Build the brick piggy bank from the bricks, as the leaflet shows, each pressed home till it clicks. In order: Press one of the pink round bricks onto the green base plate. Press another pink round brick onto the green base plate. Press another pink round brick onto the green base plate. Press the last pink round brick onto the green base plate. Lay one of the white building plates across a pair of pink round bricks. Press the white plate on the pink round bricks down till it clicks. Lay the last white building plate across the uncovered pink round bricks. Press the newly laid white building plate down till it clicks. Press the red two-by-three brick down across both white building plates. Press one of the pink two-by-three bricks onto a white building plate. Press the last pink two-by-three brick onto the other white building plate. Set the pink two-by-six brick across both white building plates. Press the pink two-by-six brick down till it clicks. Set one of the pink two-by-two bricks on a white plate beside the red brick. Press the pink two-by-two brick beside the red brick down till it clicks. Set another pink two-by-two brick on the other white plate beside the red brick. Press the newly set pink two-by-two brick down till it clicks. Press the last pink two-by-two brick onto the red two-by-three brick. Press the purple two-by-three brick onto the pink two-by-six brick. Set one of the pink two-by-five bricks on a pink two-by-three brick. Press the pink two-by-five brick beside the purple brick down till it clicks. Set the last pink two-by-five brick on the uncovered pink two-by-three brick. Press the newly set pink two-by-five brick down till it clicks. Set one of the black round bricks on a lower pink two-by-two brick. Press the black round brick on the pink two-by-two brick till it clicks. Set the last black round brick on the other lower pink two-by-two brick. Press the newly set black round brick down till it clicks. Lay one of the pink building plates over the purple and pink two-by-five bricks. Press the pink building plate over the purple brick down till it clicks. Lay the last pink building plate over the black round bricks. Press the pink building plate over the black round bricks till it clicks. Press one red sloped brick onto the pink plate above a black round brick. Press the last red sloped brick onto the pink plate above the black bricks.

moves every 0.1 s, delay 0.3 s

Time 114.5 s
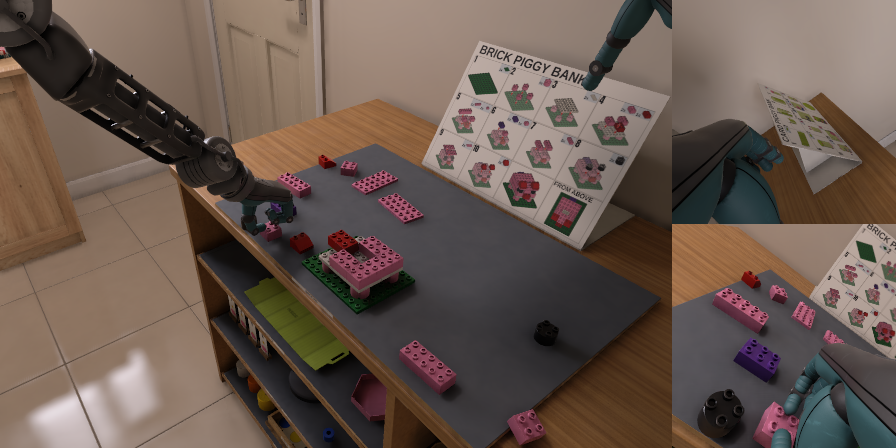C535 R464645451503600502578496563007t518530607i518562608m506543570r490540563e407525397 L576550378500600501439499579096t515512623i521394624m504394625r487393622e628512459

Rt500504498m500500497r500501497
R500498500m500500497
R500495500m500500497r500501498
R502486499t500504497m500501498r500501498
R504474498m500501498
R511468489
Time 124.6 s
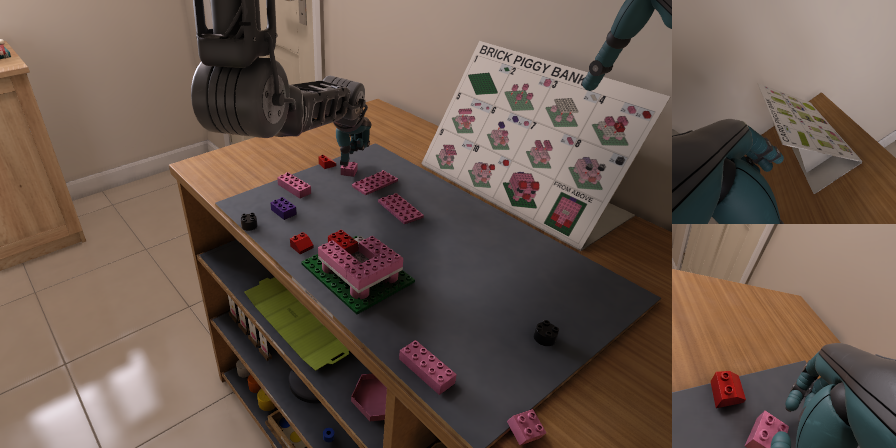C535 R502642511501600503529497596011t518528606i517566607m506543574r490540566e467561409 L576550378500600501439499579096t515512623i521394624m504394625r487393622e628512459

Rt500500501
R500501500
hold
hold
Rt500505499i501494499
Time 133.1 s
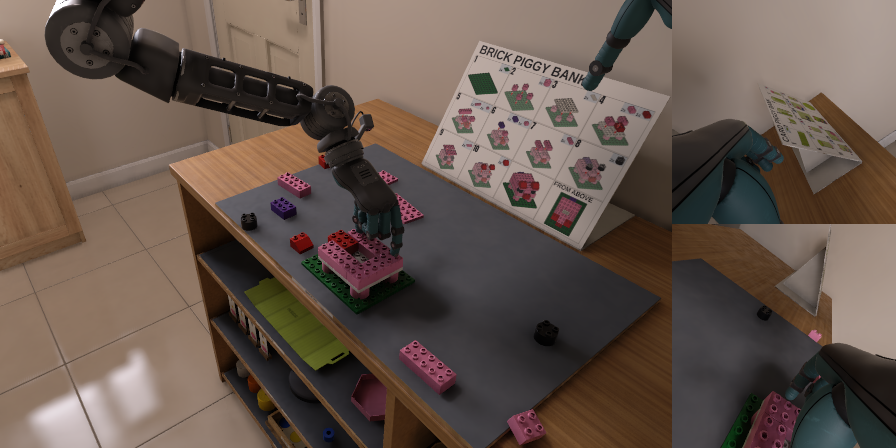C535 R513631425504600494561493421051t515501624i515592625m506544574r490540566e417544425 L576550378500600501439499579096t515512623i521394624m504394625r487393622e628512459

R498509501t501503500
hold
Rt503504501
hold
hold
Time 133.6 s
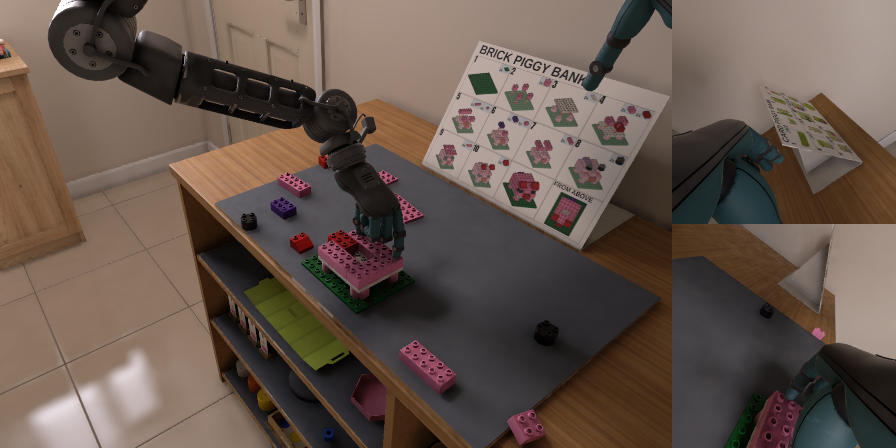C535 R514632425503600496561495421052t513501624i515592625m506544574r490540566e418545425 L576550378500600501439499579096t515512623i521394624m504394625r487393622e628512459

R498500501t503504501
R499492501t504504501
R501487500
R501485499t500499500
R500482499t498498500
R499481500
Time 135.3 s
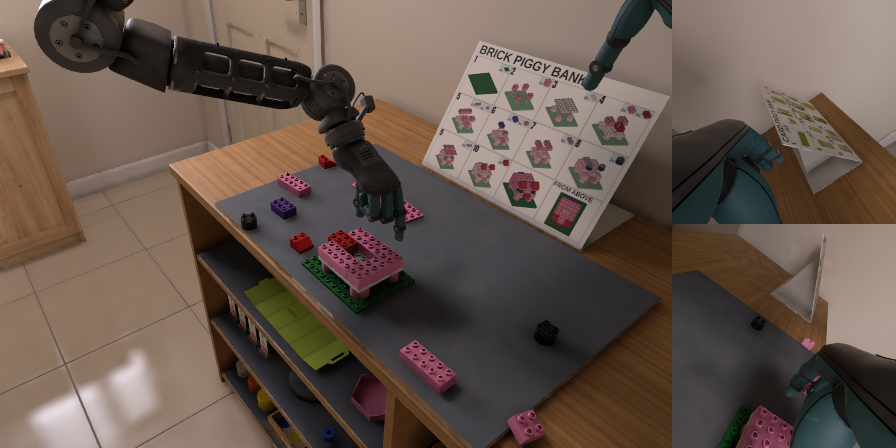C535 R513622425504600494561493421063t515496625i519599626m505550600r490540566e414542424 L576550378500600501439499579096t515512623i521394624m504394625r487393622e628512459

Rm502516500
hold
hold
hold
hold
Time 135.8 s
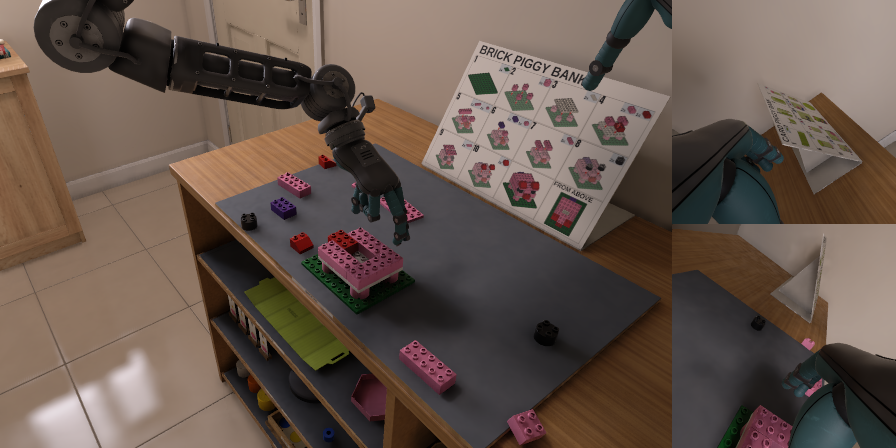C535 R513622425504600494561493421096t515488623i523602625m506605626r490540566e414542424 L576550378500600501439499579096t515512623i521394624m504394625r487393622e628512459

hold
R507499488501501501500t500504501i501500500m500498500e505504492
R515498474502503502500t500517502i500490500m500488500
R522498460503504503500
R526500453504504504500t500513500i500492499m500489500
R528500447504504504500t500509500i500491500m500489500e527517479
R530500446504505504500t500505500i500496500m500490500e531517476
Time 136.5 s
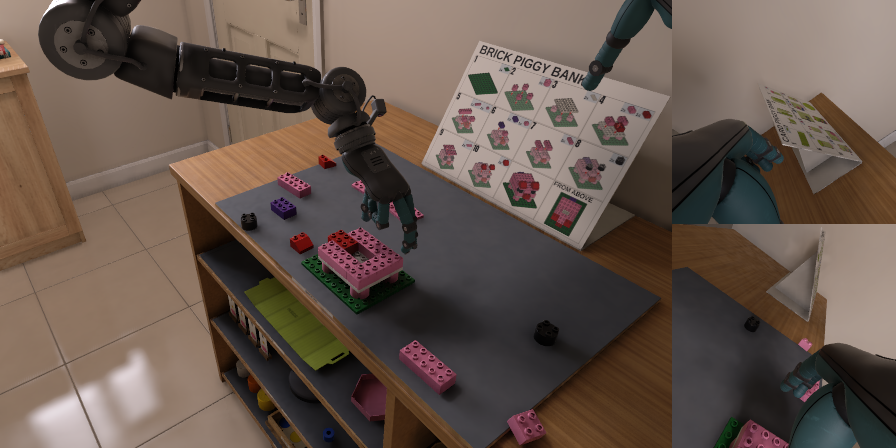C535 R519622415501600497558497419078t515501625i523593626m506596626r490540566e418545421 L576550378500600501439499579096t515512623i521394624m504394625r487393622e628512459

R530500446504505504500t500503500i500496500m500495500
R530500446505504504500i500497500m500497500
R529500446505505504500t500499500i500501500m500499500
R529500446504505504500t500504500i500499500m500497500r500500499
R530500447504505504500t500501500i500498500m501499500r500500501e543506474
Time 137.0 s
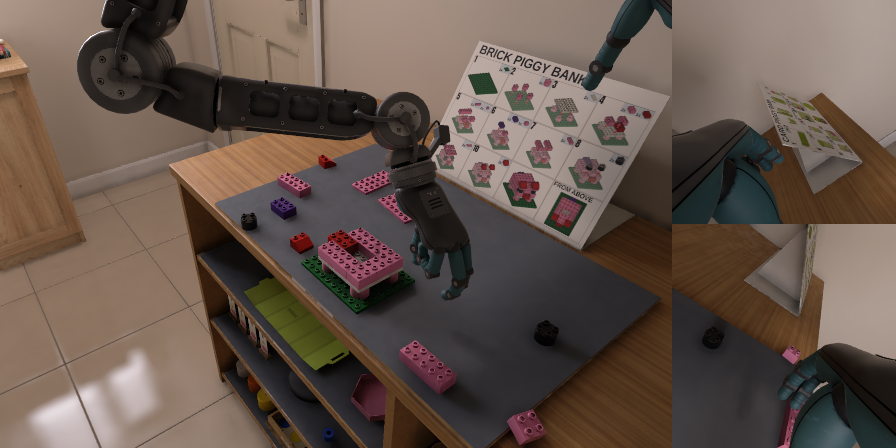C535 R533622389494600504551507414061t515510625i523586626m506585626r490540566e432552411 L576550378500600501439499579096t515512623i521394624m504394625r487393622e628512459

R529501446504505504500t500503500i500499500m500498500r499500500
R529505445504505504500t500499500i500499500m500501500r500500501
R528512450505504504500
R523522460504504503500
R515529471503504502500
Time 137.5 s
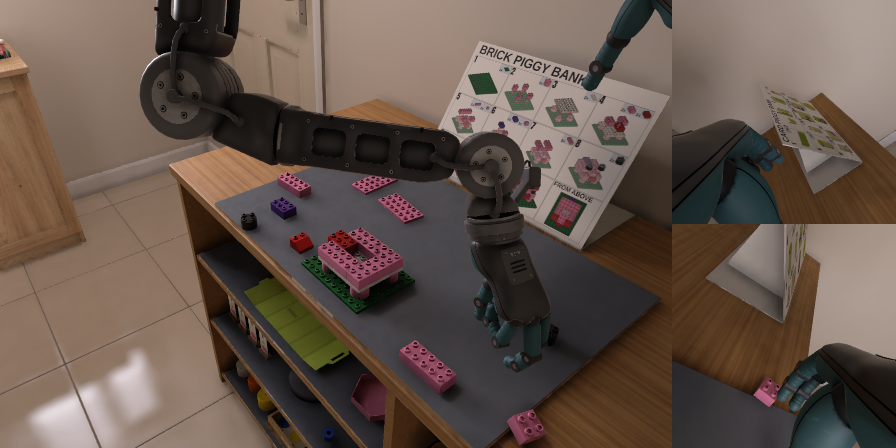C535 R551623357486598515541519411056t515512625i523584626m506582626r490540566e460557396 L576550378500600501439499579096t515512623i521394624m504394625r487393622e628512459

R507531485502503502500
R502526494501502501500
R500515499
R499505500500500500500
hold
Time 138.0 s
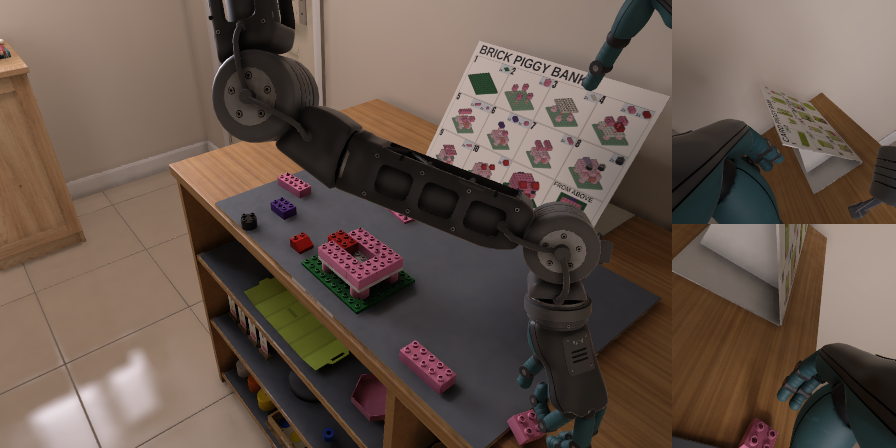C535 R558636344483596522534527410058t515511625i523584626m506584626r490540566e479554392 L576550378500600501439499579096t515512623i521394624m504394625r487393622e628512459

hold
R499505502499501500500t500504500i500496500m500495500
R497511504
R497514505500501500500t500504500i500496500m500494500
R497513503t500504500i500495500m500494500
R498509502t500504500i500495500m500494500
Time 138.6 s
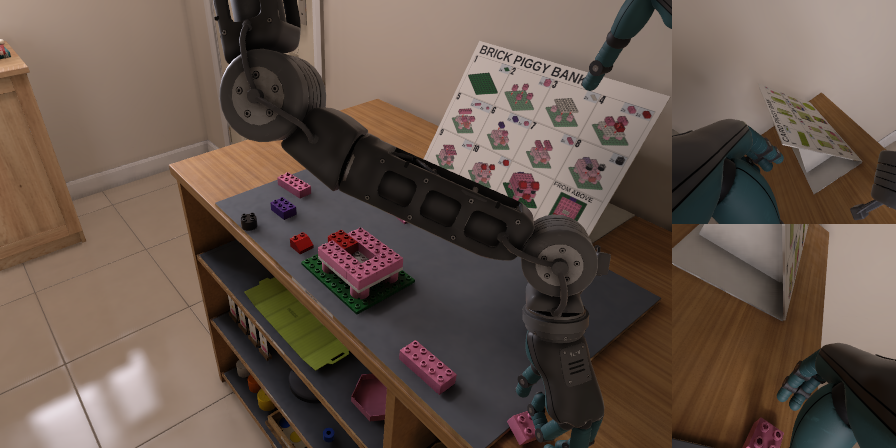C535 R558639344483596522533526410054t515513625i523582626m506581626r490540566e480555393 L576550378500600501439499579096t515512623i521394624m504394625r487393622e628512459

R499505501t500504500i500494500m500494500
R500502501t500504500i500494500m500494500
Rt500505500i500494500m500494500
Rt500505500i500494500m500494500
Rt500505500i500493500m500494500
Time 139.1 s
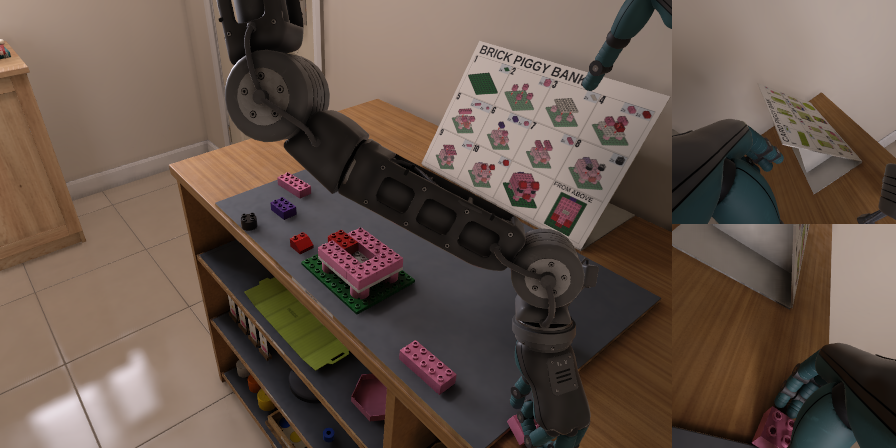C535 R557644345483596522533527409039t515519625i523574626m506572626r490540566e481555394 L576550378500600501439499579096t515512623i521394624m504394625r487393622e628512459

Rt499502500i500493500m500499500
Rt500503499i500498499m500498499
Rt501514497i500495498m500493497r500500498
Rt502525493i499490496m500488495r500500497
R500497499t503530490i498486496m499485494r500500497
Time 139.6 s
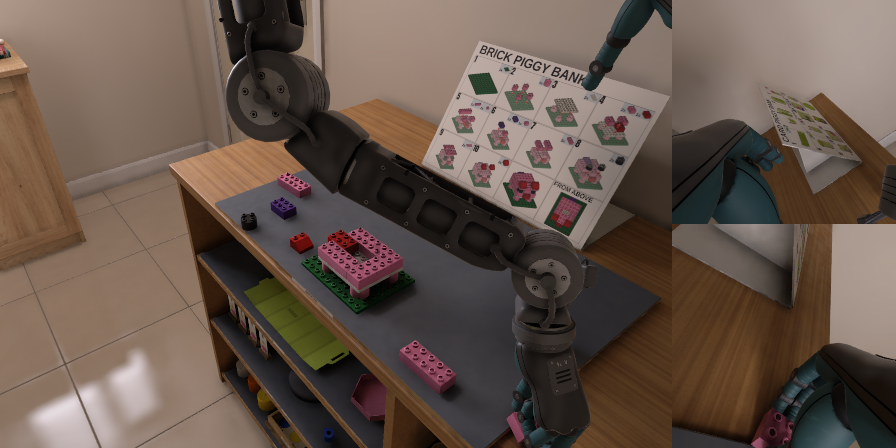C535 R557644346483596522533526409029t515522625i524566626m506566626r490540566e481555394 L576550378500600501439499579096t515512623i521394624m504394625r487393622e628512459

R501492499r500500497
R499481501499499499500i498486496r500500497
R496470505498498499500i498485495m500485494r500500497e476501497
R488464516497497498500r500500497
R481464529497496497500
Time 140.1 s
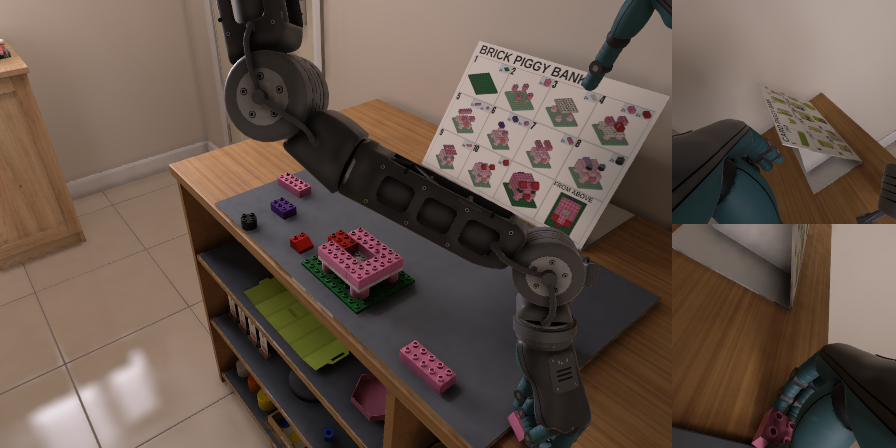C535 R557641345483596522533526409026t516525624i523566626m505565626r490540562e478555394 L576550378500600501439499579096t515512623i521394624m504394625r487393622e628512459

R472475541498496498500r500501497
R467486547497496498500
R466494551497495497500
R466498552497495497500r500501499e452493521
R466500551497496497500e455489519
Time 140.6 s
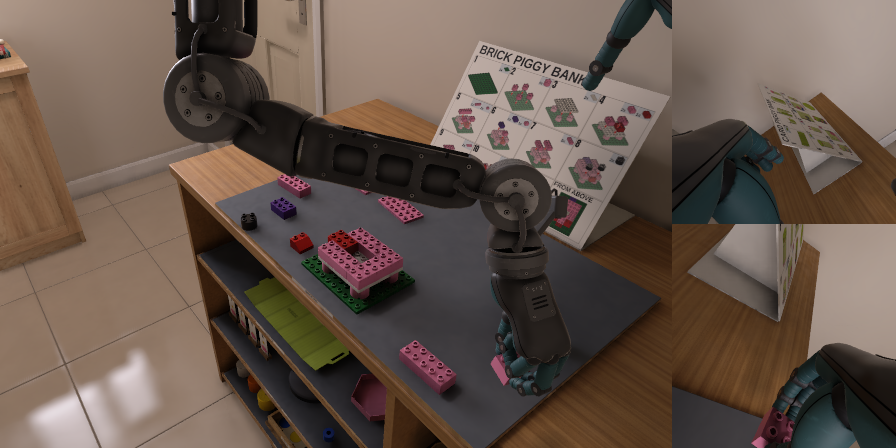C535 R547625359486598515540520410026t516525624i523566625m506565626r490541558e454557399 L576550378500600501439499579096t515512623i521394624m504394625r487393622e628512459

R465500551497496497500
R465501551498495497500r500501499
R466501551498495497500
R466500550497496497500e465481518
R466500551497496497500e467479517
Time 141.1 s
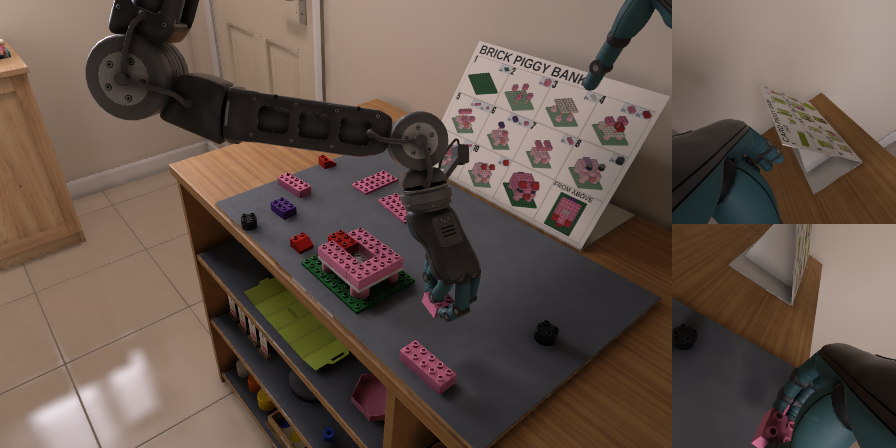C535 R529624387491599508549511413026t516525624i523566625m506565626r490542556e429551411 L576550378500600501439499579096t515512623i521394624m504394625r487393622e628512459

R466500550497496497500e470478517
R467500549498496497500e474478516
R470501545498496497500e478481514
R474503538498496497500
R482508527498497498500
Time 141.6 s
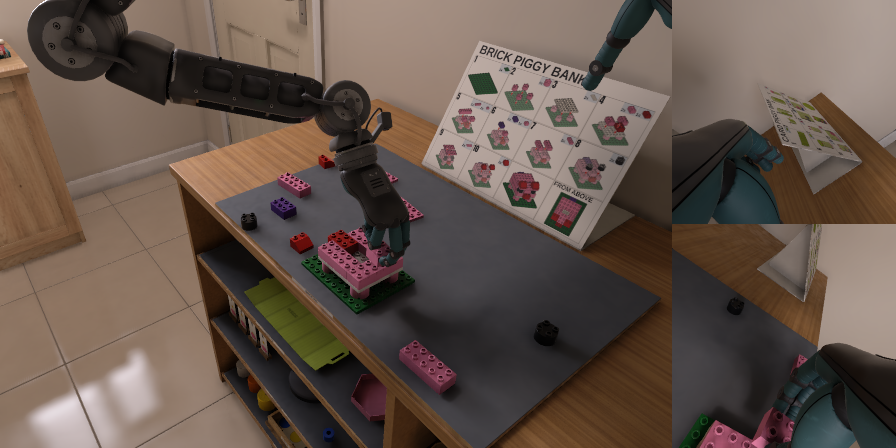C535 R510624414497600502556504417026t516525624i523566625m506565626r490543556e412539420 L576550378500600501439499579096t515512623i521394624m504394625r487393622e628512459

R489513515499498499500
R496510507
hold
R500500500
hold
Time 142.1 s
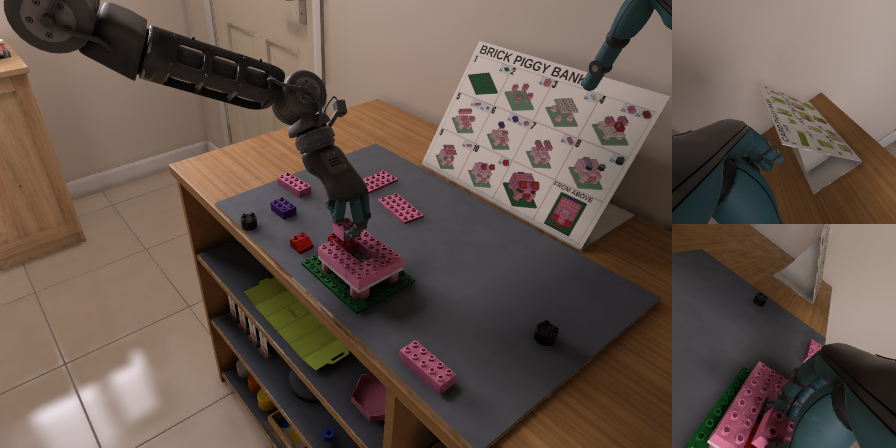C535 R499628430501600499561499421026t516525624i523566625m506565626r490543556e408535425 L576550378500600501439499579096t515512623i521394624m504394625r487393622e628512459

hold
hold
hold
R501500499
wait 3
R501502500499498500500
R502504499499496500500
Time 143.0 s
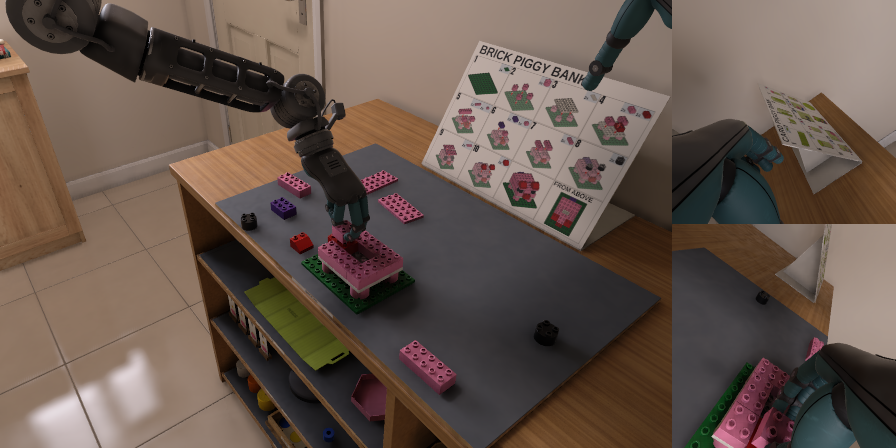C535 R500628430501600500561499421026t516525624i523566625m506565626r490543556e408535425 L576550378500600501439499579096t515512623i521394624m504394625r487393622e628512459

hold
hold
hold
hold
hold
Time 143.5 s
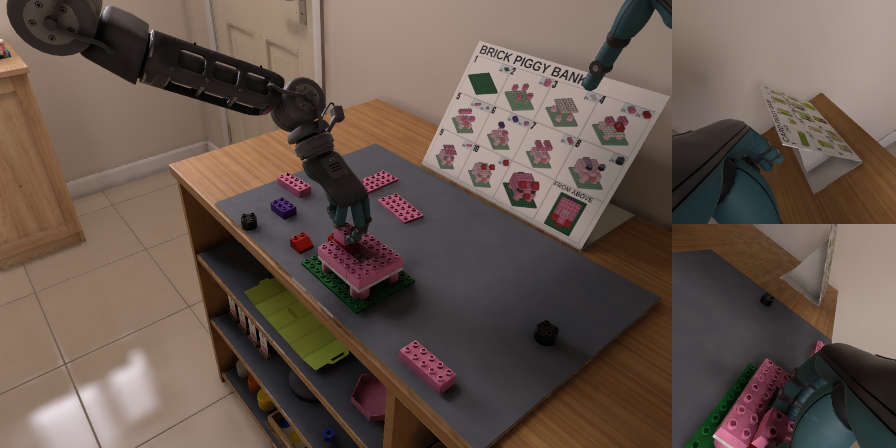C535 R500629429501600499564499423026t516525624i523566625m506565626r490543556e408536424 L576550378500600501439499579096t515512623i521394624m504394625r487393622e628512459

R500501500
hold
R500502500
R500504500
R500505500
R500506500
R500507500
R500507500
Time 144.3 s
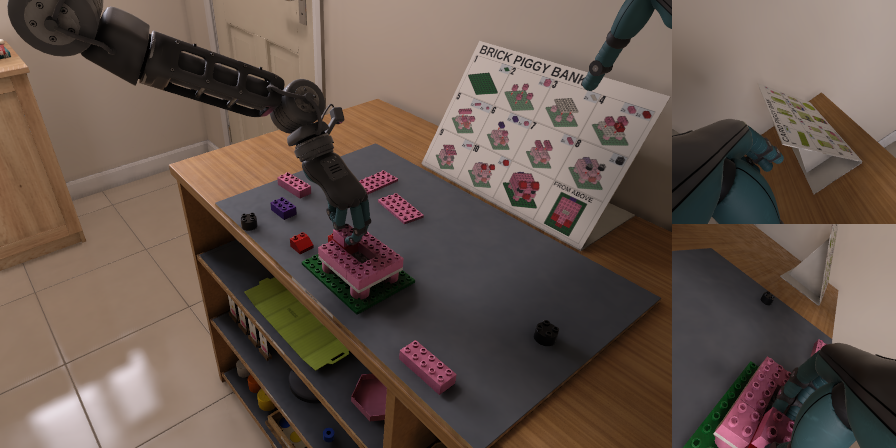C535 R500630429501600499564498423025t515524624i523565625m506565625r490543556e409536424 L576550378500600501439499579096t515512623i521394624m504394625r487393622e628512459

hold
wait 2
R500503500t501515496i499493498m500493497
R500500499t500500501i500499500m500499500
R500500499t500498500i500502500m500502500
R500499500t500497500i500504500m500504500
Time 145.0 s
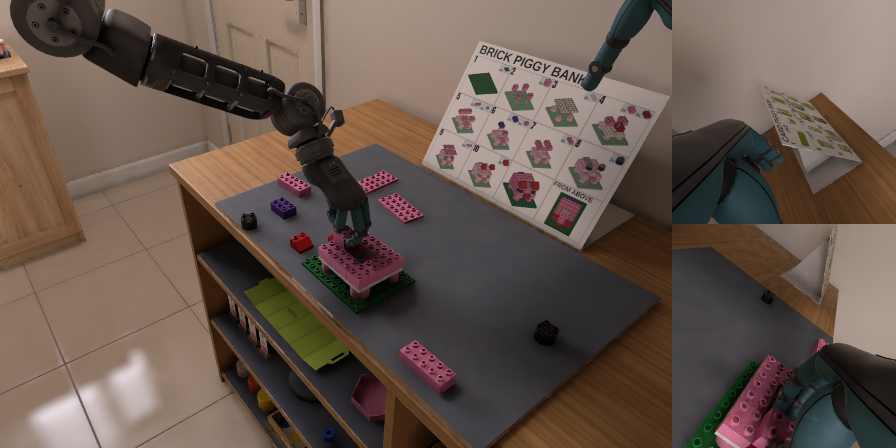C535 R500631429501600499564499423026t515524624i523565625m506564625r490543556e409537424 L576550378500600501439499579096t515512623i521394624m504394625r487393622e628512459

R500496500t500492499i500511500m500513500r500499502
R499492501500498500500t500485499i500516500m500518500r500498506
R496485505500491500500t500491500m500513500r500498508
R491479512500482500500r500498506
R483484521500476500500t500501500r500499504
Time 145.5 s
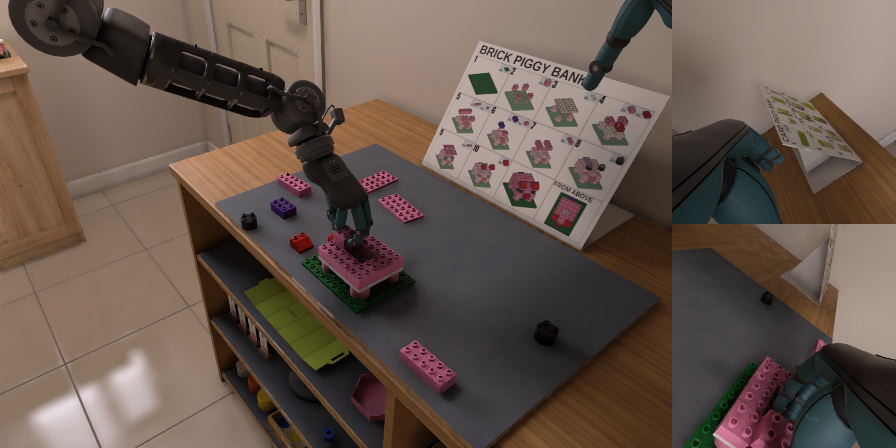C535 R500630429501600499564499423042t515516624i523573625m506574625r490542557e408536424 L576550378500600501439499579096t515512623i521394624m504394625r487393622e628512459

R478492529500473500500
R476497533500471500500r500500502e492482476
R475499533501471500500
R475500532501471500500
R475501533501471500500
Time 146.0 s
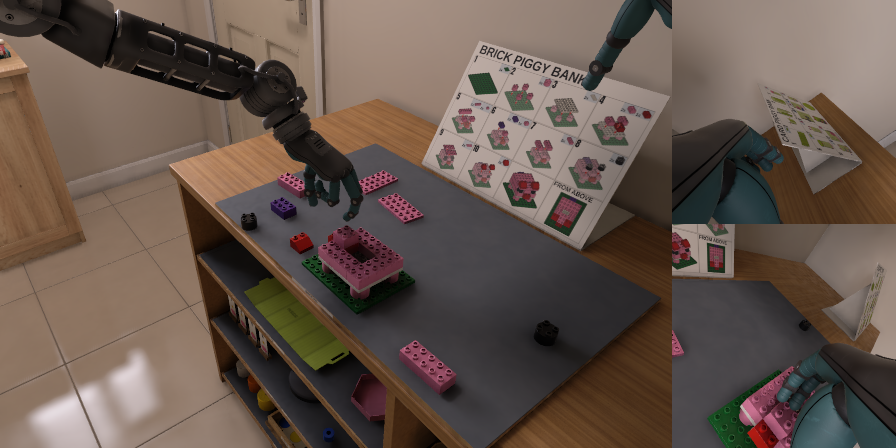C535 R491622442501600499591499459058t515510624i523583625m506583625r490540565e402525412 L576550378500600501439499579096t515512623i521394624m504394625r487393622e628512459

R475501533500471500500
R476501532500471500500
R476504532501472500500
R477509531501472500500
R480517527500472500500
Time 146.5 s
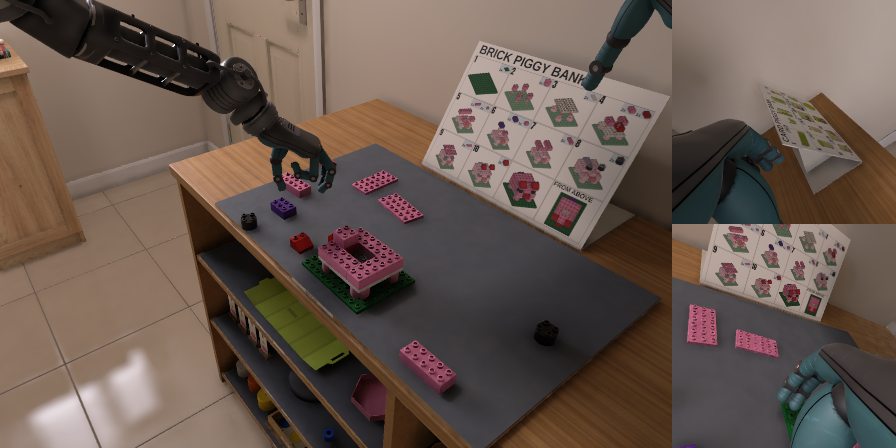C535 R477622459501600499599499513058t515510624i523583625m506583625r490540566e400520405 L576550378500600501439499579096t515512623i521394624m504394625r487393622e628512459

R485524521500474500500
R492526512501479501500
R497523505501484501500
R499514501
R500505500500498500500
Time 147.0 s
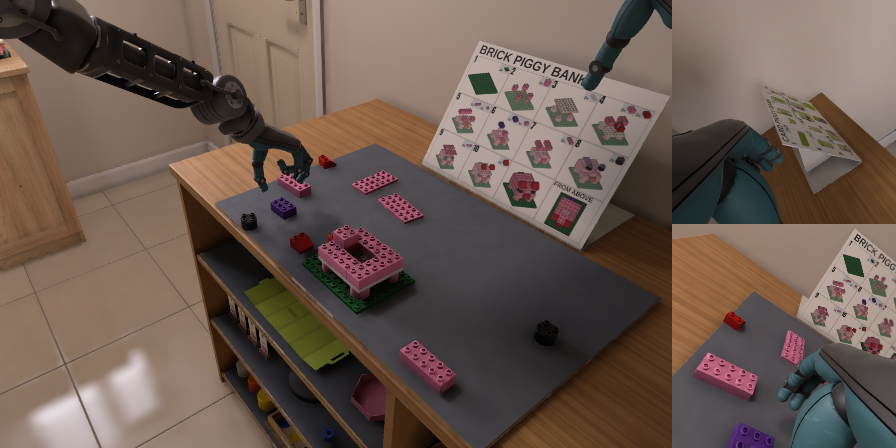C535 R467632472501600500581499558058t515510624i523583625m506583625r490540566e406527402 L576550378500600501439499579096t515512623i521394624m504394625r487393622e628512459

hold
hold
R500506501t500506500i501495500m500495500
R498513503
R499515503i500495500m500495500
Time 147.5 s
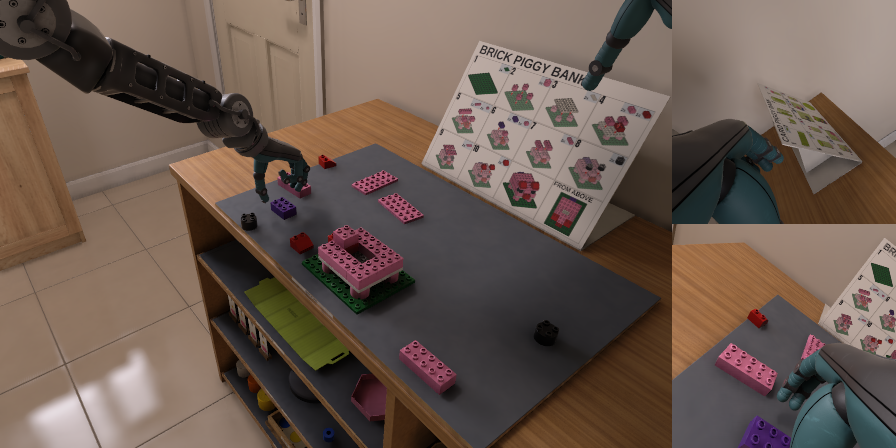C535 R467636472500600500577500564058t515510624i523583625m506583625r490540566e408529400 L576550378500600501439499579096t515512623i521394624m504394625r487393622e628512459

R500514501t500504500i500495500m500495500
R500511499t500504500i500495500m500495500
R500506500i500495500m500495500
Rt500503500i500495500m500495500
R500501500t500504500i500496500m500495500
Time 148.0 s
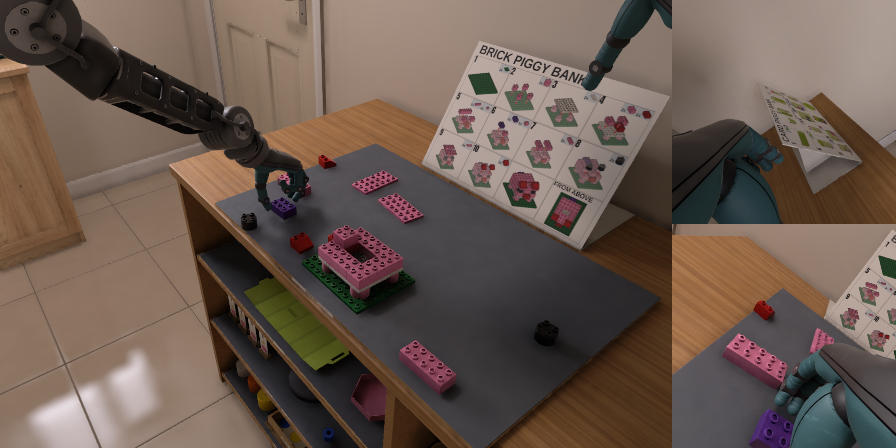C535 R467643473500600500577500564042t515518624i524575625m506575625r490540566e409533404 L576550378500600501439499579096t515512623i521394624m504394625r487393622e628512459

Ri500496500m500495500
Rt499504500i500496500m500495500
Rt499504500i500496500m500495500
Rt500499500i500495500m500499500
Rt500504500i499498500m500497499
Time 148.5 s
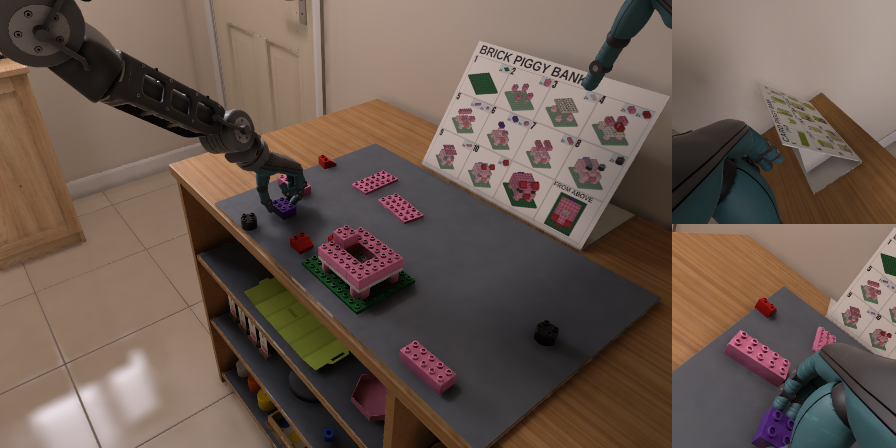C535 R467644473500600500577500564030t515522624i524568625m506568626r490540566e410533405 L576550378500600501439499579096t515512623i521394624m504394625r487393622e628512459

R500499499t501516496i499494498m500492497r500501498
R500497499t502527492i498490496m500488495r500500497
R500492500t503529491i498488496m499487494r500500497
R501480499i498486496m499485494r500500497
R504469495r500500497
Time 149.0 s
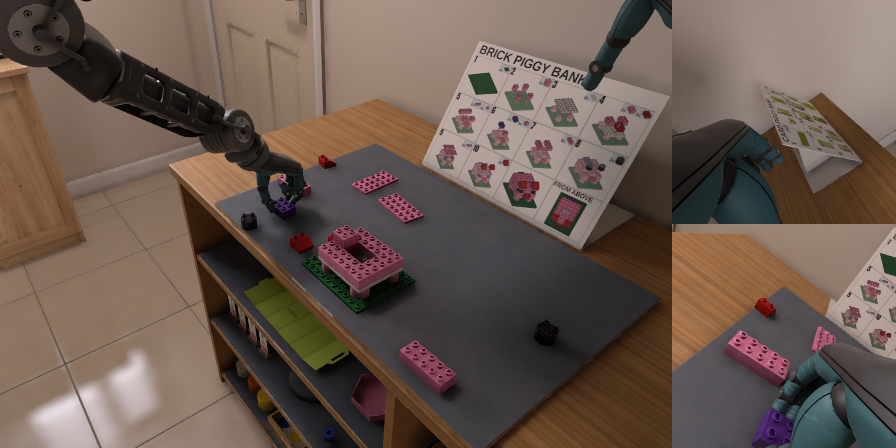C535 R467643473500600500577500564026t515524624i523566625m507566625r490541564e410533404 L576550378500600501439499579096t515512623i521394624m504394625r487393622e628512459

R511462484r500500497
R519461474500501500500i499487496r500500497
R528470463
R533481456t502529490r500501497
R536491453
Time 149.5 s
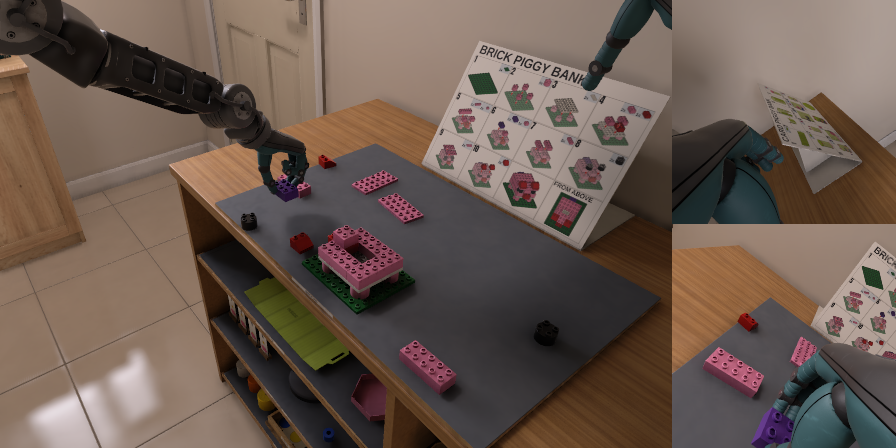C535 R471626466500600500577500563026t515524624i523565625m506565625r490540560e408525393 L576550378500600501439499579096t515512623i521394624m504394625r487393622e628512459

R536498452500501500500e521496469
R537500451r500501499e524497470
R538500450e525496471
R537501451500501500500e526494472
R536501452e528493474
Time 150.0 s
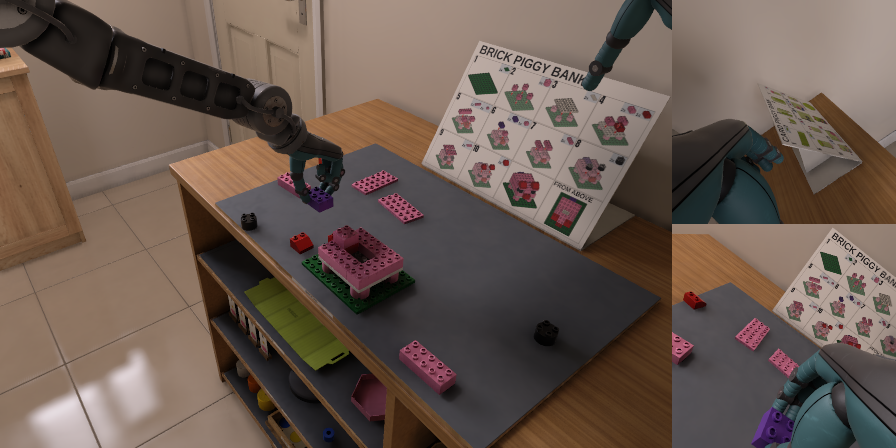C535 R491621441500600500578500562026t515525624i524565625m506565625r490542556e418521376 L576550378500600501439499579096t515512623i521394624m504394625r487393622e628512459

R533503456499501500500e528494476
R528507463
R518514477
R510518488
R503513496
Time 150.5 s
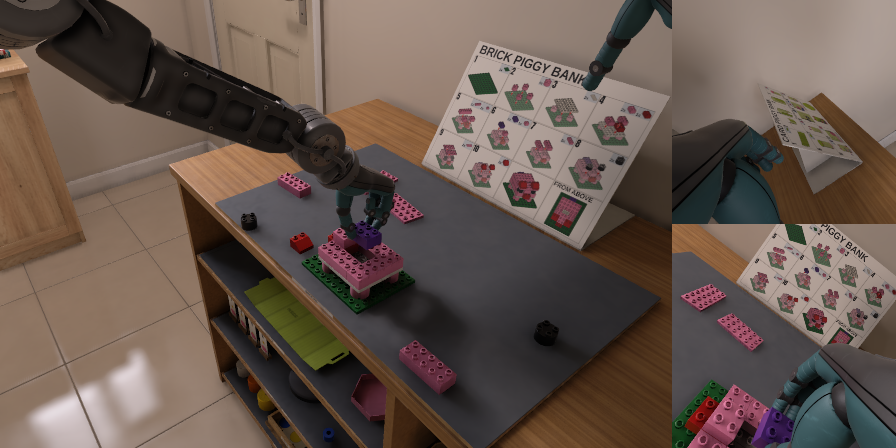C535 R509623417500600499579500561026t515525624i524565625m506565625r490542556e433518363 L576550378500600501439499579096t515512623i521394624m504394625r487393622e628512459

hold
hold
hold
hold
hold
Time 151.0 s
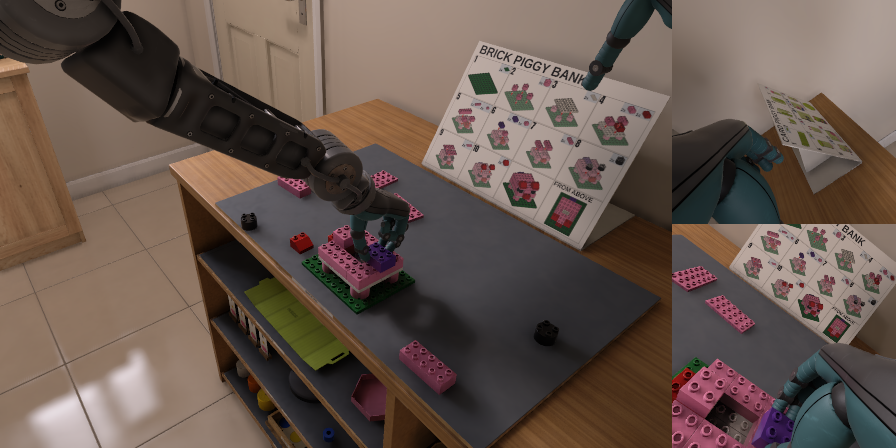C535 R512628414501600499579500561026t515525624i524565625m506565625r490542556e438520362 L576550378500600501439499579096t515512623i521394624m504394625r487393622e628512459

hold
hold
hold
R500502500500501500500
R501504500
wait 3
R500500500
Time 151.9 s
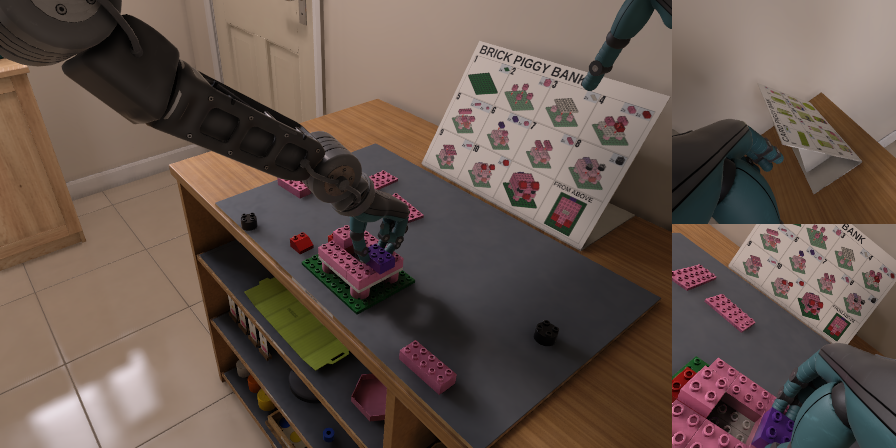C535 R512629414501600499580500560026t515525624i524565625m506565625r490542556e438521362 L576550378500600501439499579096t515512623i521394624m504394625r487393622e628512459

R500501500501500500500
R500503500
R501504499
R500505500
R500506500
R499507501
